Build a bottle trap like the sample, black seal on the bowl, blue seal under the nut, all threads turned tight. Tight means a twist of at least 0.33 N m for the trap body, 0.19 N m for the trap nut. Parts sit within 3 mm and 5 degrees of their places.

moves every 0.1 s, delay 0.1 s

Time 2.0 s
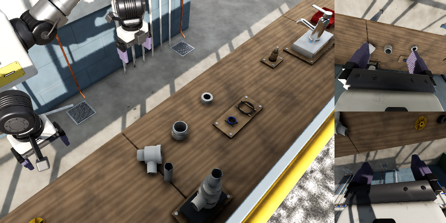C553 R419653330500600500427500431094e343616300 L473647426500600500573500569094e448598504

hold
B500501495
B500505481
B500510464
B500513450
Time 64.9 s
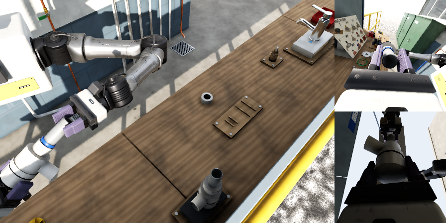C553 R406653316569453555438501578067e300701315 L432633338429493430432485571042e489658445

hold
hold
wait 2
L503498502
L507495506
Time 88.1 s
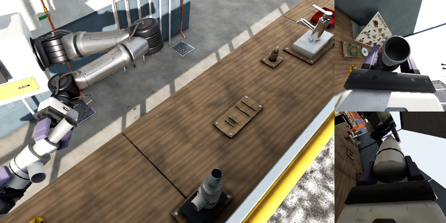C553 R406652316570455556480413455067e294680306 L426639329502497400445416501053e485635431

R500500500534478527500 L497496501477515481500e507531510
R501499500531480524500 L498497501479513483500e505530506
R500500500527483520500 L498498501482511486500
R500500500524485517500 L498498501484510488500
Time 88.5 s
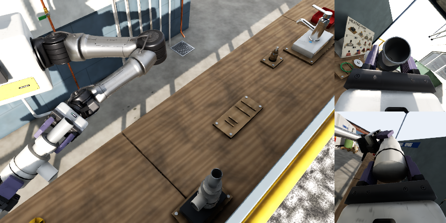C553 R406653316570456556532450420067e293672304 L425638329475467409430442541053e488649435

R500500500523485517500 L498499502484509488500
R500499500522485517500 L498498502484509488500
R500499499522486517500 L498498501485509489500e499505494
R500499500522486517500 L498499501485509488500e499490493
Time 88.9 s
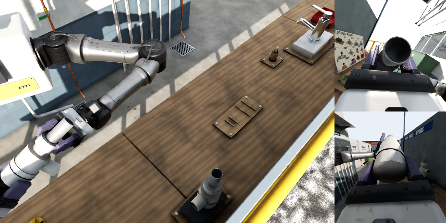C553 R406653316570456556559492420066e293666304 L424637330454454424429467562053e488659435

R500499500525484518500e502486499 L498499502483510487500e499483490
R500499500531480524500 L498499503478513483500
R500499500535477528500 L497500504476515481500
R499500499532479525500 L497501503479514482500e494484478
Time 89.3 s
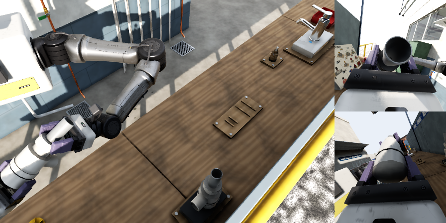C553 R406652316569455556572541444067e294660303 L424637331433448447438500578053e487654430

R499500500525483520500 L497501503483511486500
R500499500519487515500 L498500502487509489500
R500500500514491511500 L499501502491507492500
R500500500507495505500 L499500501495504496500
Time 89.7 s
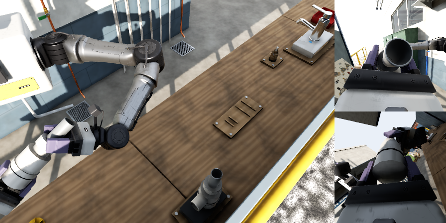C553 R406653316569455556562577484067e295655303 L423637332416454472455533583053e485649422

R500500501503497503500
hold
hold
R501501500502498502518
hold
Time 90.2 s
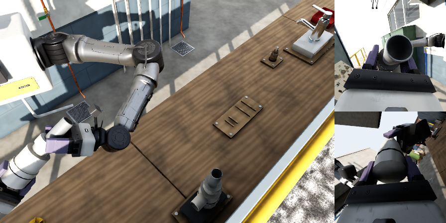C553 R405652316569454556560579490066e295655303 L423637332414456475457536583053e485648421

hold
hold
hold
R500500500500500500500 L500500500
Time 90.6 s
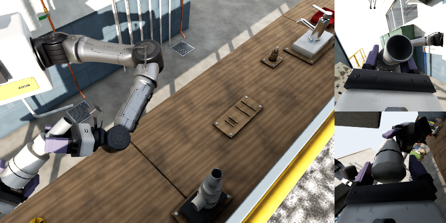C553 R406653316569454556559580492084e295655303 L422637332413456477459538583053e484648421

hold
hold
L503498502
L506496505
L512492509500499501500
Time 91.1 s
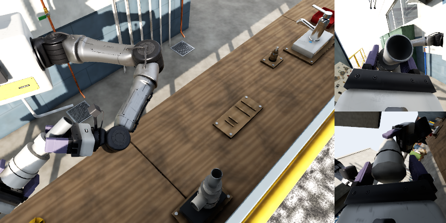C553 R406653316569454556559580492084e295655303 L423637332413456477459538583053e485648421

L518490513501498502500
L527490519503494504500
L535492523507490507500
L544499526511483510500e506505559
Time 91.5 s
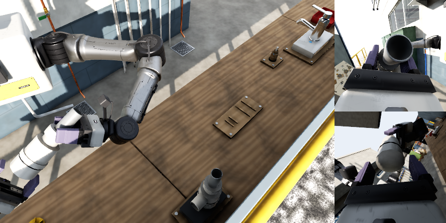C553 R406653316569454556559580492084e295655303 L431634338416454472454535582053e487648431

Re501497500 L550506528515478513500
L554513529518473514500e497517576
L555520529521471513500
L556526529524470511500
